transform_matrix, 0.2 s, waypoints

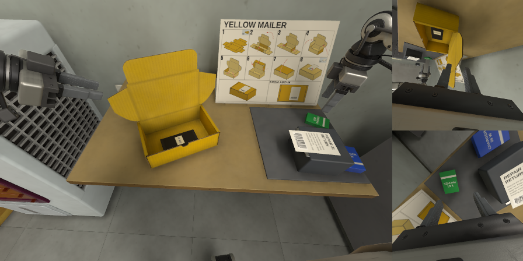R 473 -468 115, -1 1 -100, -82 57 1, 73. L 460 200 218, 40 -69 -61, 90 42 13, 30. Base. Head -6 50. Camera 116 -8 448, 64 -7 -77, -11 -99 0
right matrix: -0.568 -0.823 -0.006 0.473 -0.823 0.568 0.007 -0.468 -0.002 0.009 -1.000 0.115; gripper: 0.073
left matrix: -0.168 0.900 0.402 0.460 0.597 0.417 -0.685 0.200 -0.785 0.125 -0.607 0.218; gripper: 0.030
base: 0.000 0.000 0.000
head: -0.106 0.873

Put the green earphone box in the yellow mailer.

right matrix: -0.578 -0.816 -0.005 0.471 -0.816 0.578 0.005 -0.495 -0.001 0.007 -1.000 0.079
left matrix: -0.158 0.902 0.401 0.460 0.604 0.410 -0.683 0.200 -0.781 0.134 -0.610 0.218
head: -0.107 0.872
